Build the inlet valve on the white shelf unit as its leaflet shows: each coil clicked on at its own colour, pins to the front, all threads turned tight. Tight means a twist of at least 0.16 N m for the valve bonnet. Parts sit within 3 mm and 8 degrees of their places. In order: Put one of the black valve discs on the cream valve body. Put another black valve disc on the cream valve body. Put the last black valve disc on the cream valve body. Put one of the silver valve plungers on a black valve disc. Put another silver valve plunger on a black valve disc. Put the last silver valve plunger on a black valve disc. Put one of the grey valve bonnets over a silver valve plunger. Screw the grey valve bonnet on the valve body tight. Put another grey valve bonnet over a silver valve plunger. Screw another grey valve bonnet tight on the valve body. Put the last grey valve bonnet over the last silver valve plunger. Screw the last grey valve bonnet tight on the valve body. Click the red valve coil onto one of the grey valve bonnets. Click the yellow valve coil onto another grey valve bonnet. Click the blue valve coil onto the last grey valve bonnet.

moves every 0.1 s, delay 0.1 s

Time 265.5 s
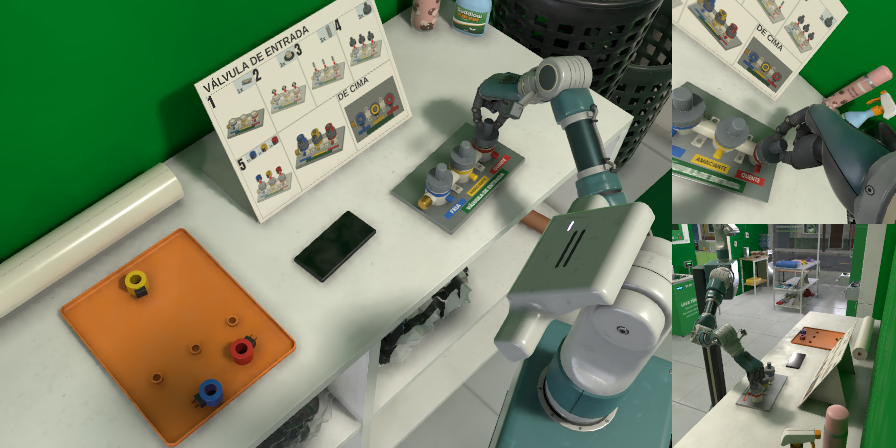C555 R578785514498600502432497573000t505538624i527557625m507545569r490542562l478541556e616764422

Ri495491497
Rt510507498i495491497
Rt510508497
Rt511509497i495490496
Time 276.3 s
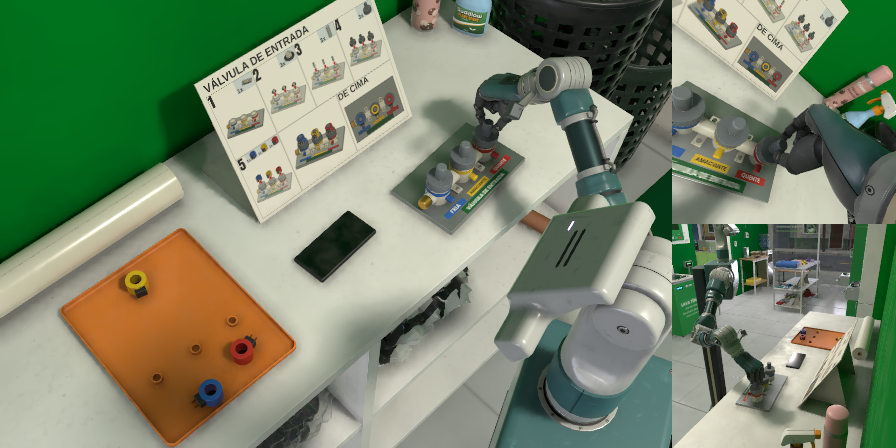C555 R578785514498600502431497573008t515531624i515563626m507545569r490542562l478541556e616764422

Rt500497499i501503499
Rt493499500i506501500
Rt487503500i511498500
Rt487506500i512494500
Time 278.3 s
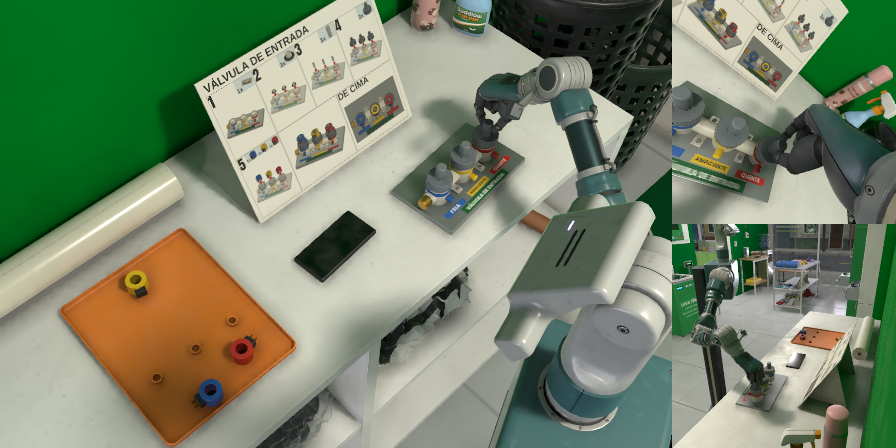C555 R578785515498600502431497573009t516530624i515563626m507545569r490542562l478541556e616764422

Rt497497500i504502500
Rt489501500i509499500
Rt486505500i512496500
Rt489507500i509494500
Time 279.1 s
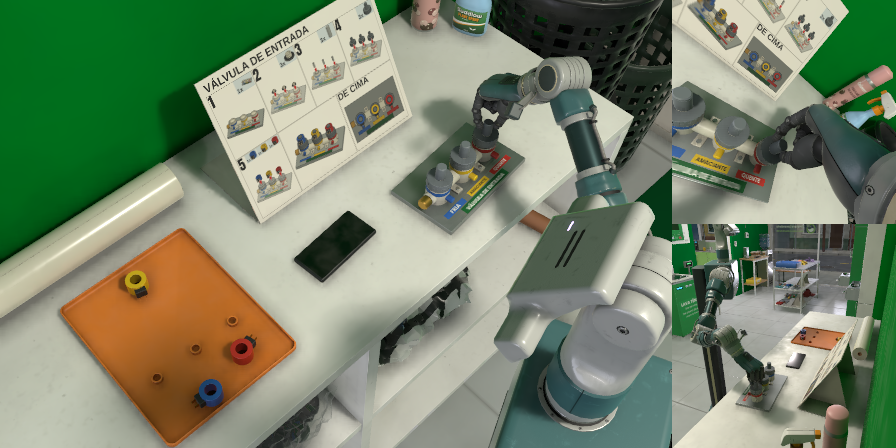C555 R578785514498600502432497573000t505537624i527556626m507545569r490542562l478541556e616764422

hold
Rt510507498i495491496
Rt511508498i495491496
Rt511509497i495490496
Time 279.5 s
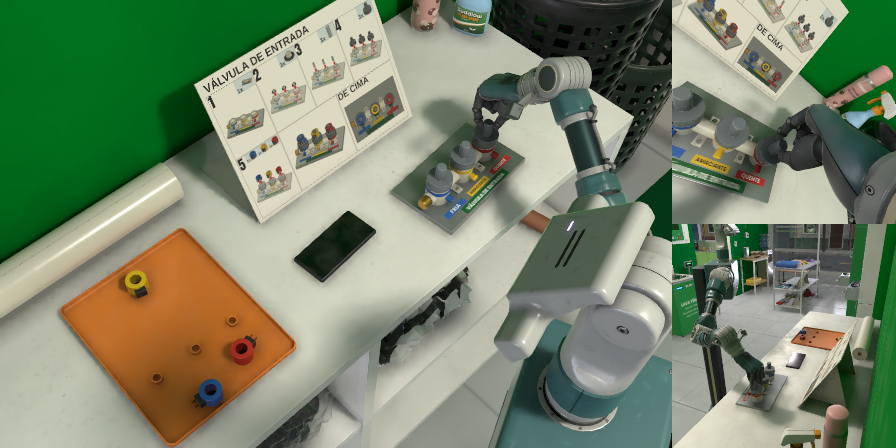C555 R578785514498600502431497573001t507535624i524558626m507545569r490542562l478541556e616764422

Rt511510496i495490495
Rt511511496
Rt511512496i497488496
hold
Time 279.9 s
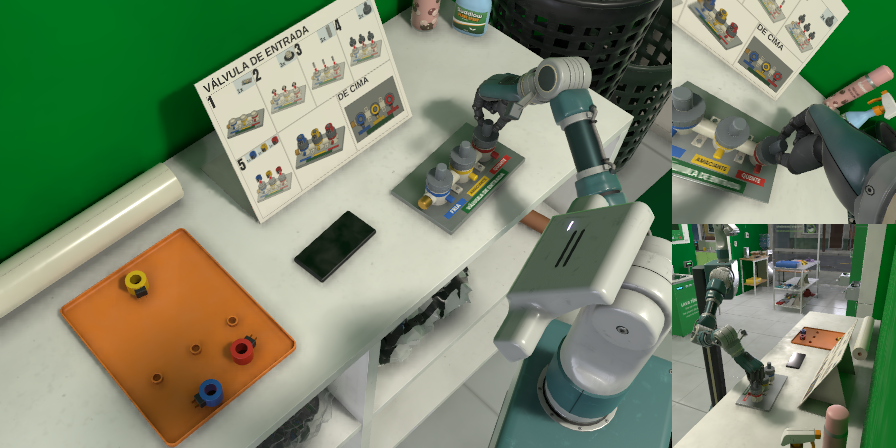C555 R578785515498600502431497573005t512533624i518561626m507545569r490542562l478541556e616764422

Rt505499500i497500500
Rt503496500i498503500
Rt503495500i499504500
Rt499497500i502503500
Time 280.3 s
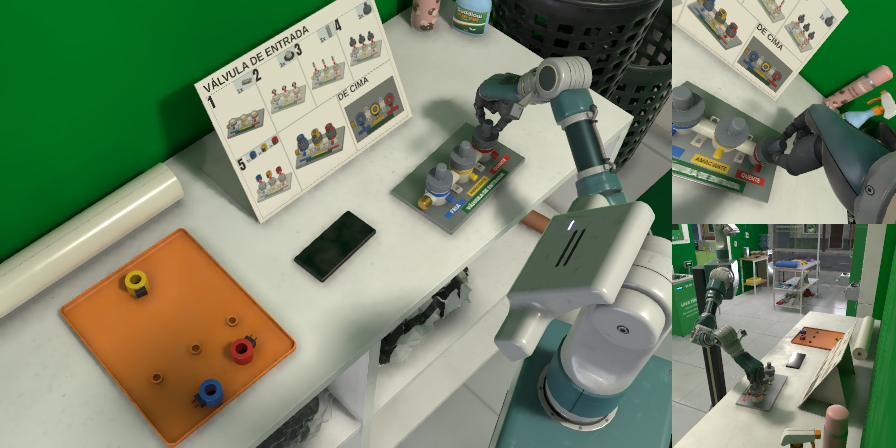C555 R578785514498600502431497573010t516529624i515564626m507545569r490542562l478541556e616764422

Rt492500500i507501500
Rt487504500i512497500
Rt487506500i511494500
Rt494507500i506493499
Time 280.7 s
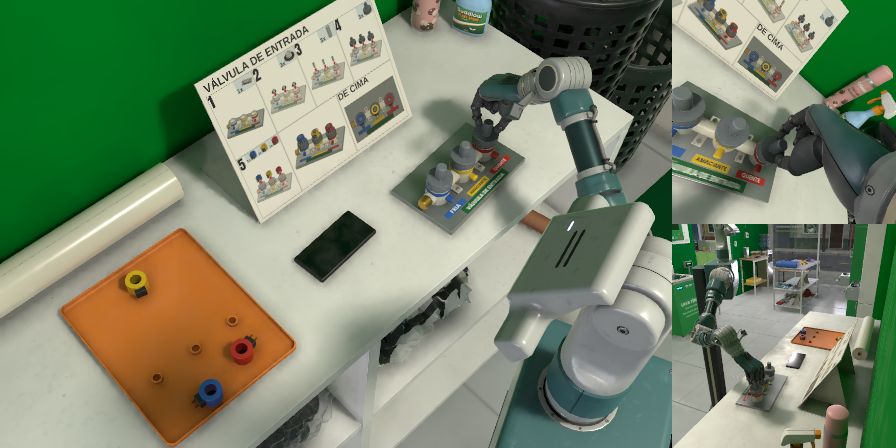C555 R578785514498600502432497573008t504531625i527562626m507545569r490542562l478541556e616764422

Rt503510499i499491498
Rt509512498i495488496
Rt509512498i494488496
Rt510507499i495491497
Ri495491497
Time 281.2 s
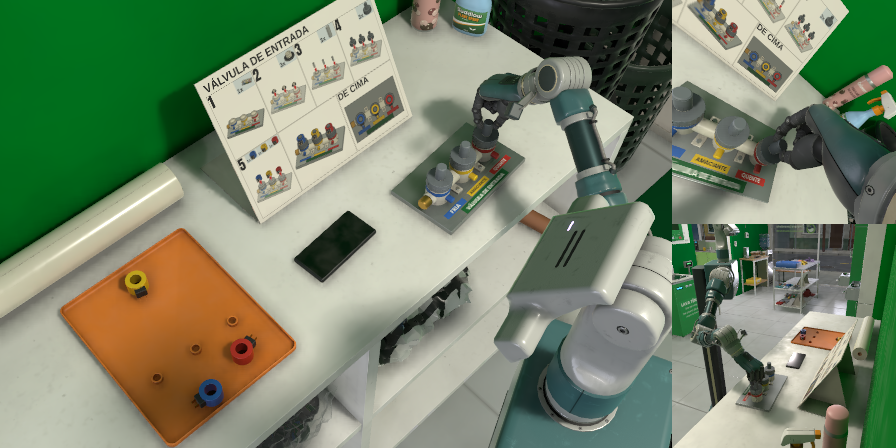C555 R578785514498600502432497573000t505537624i526557625m507545569r490542562l478541556e616764422

Rt511507498i495491496
Rt511508497i495491496
Rt511510496i495490495
Rt511511496i496489496
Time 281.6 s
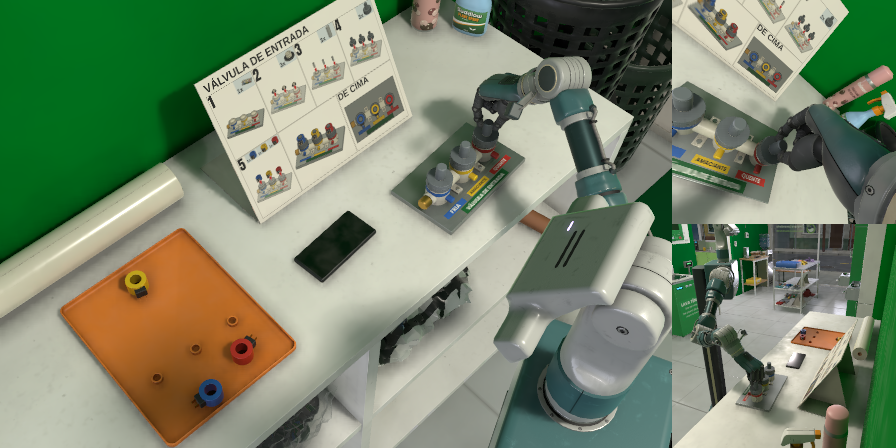C555 R578785514498600502431497573003t508534624i522559626m507545569r490542562l478541556e616764422

Rt510512496i496488496
Rt509513496i498488496
Rt508514496
Rt504498500i500502500
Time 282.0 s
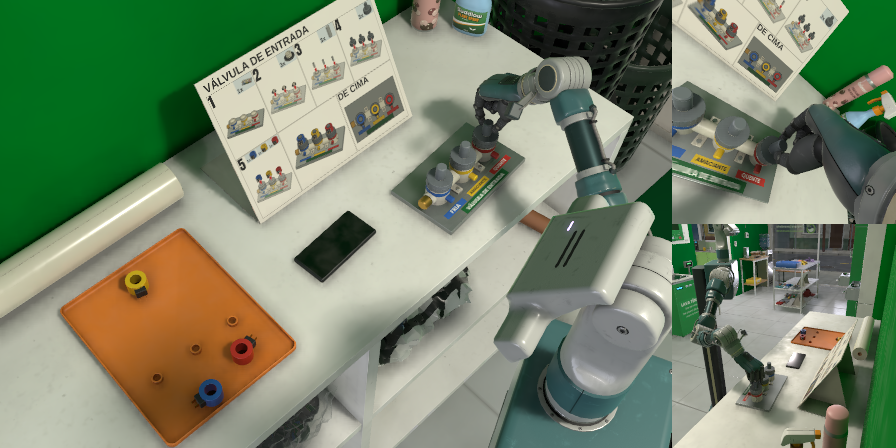C555 R578785515498600502431497573006t514532625i515561626m507545569r490542562l478541556e616764422

Rt503495500i500505500
Rt500496500
R500500498t494498500i505502500
Rt488502500i510498500
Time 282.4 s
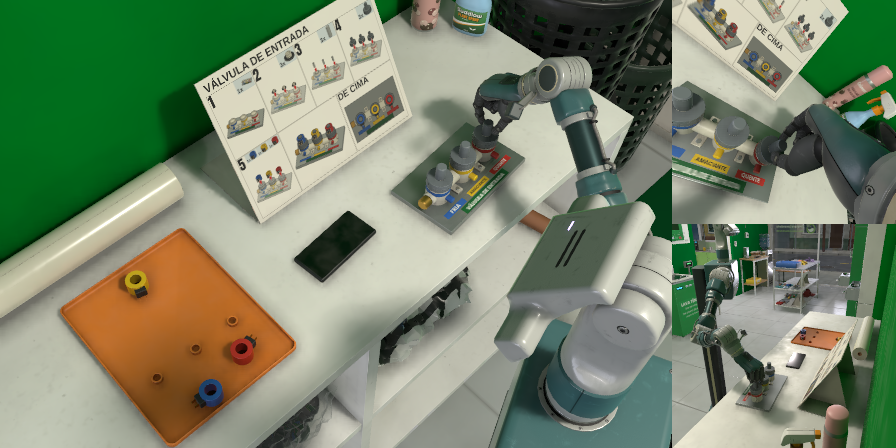C555 R578785514498600502432497573012t516528625i516565626m507545569r490542562l478541556e616764422

Rt486505500i512495500
Rt491507499i508493499
Rt499509499i501492499
Rt507511498i496489497
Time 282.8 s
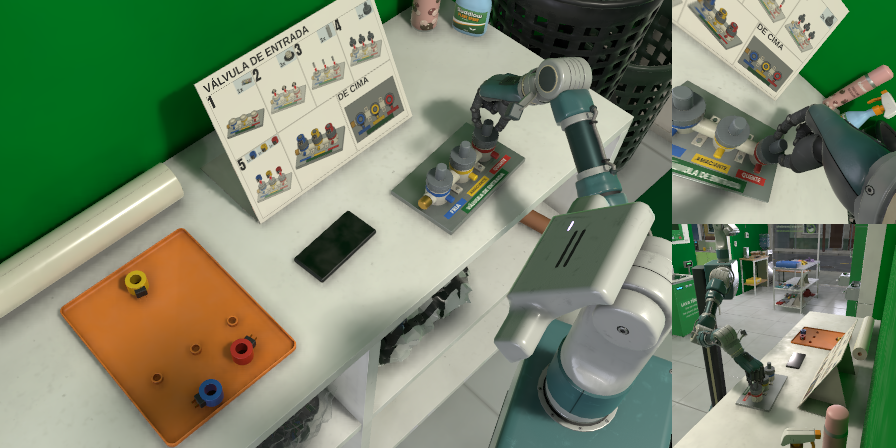C555 R578785514498600502432497573004t502533624i528559625m507545569r490542562l478541556e616764422

Rt510512498i494487496
R500499499t510507499i495491497
Rt510507499
Rt510507498i495491496
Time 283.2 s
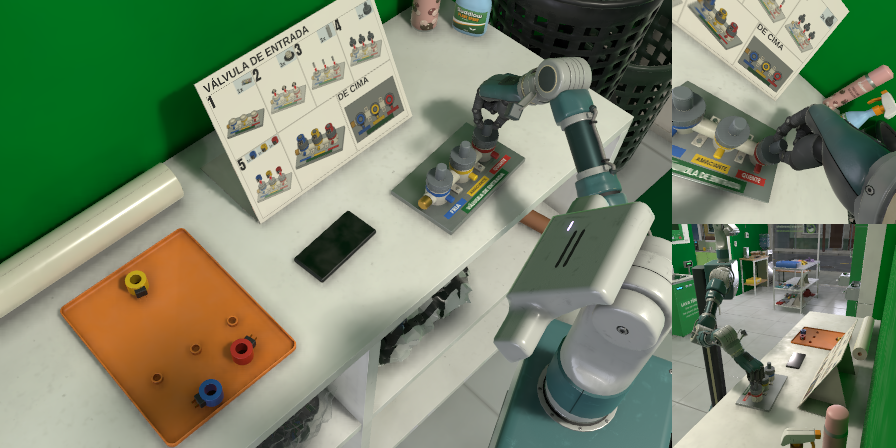C555 R578785514498600502431497573000t505537624i526557626m507545569r490542562l478541556e616764422

Rt510508498
Rt511509497i495490496
Rt511510497i495489496
Rt511511496
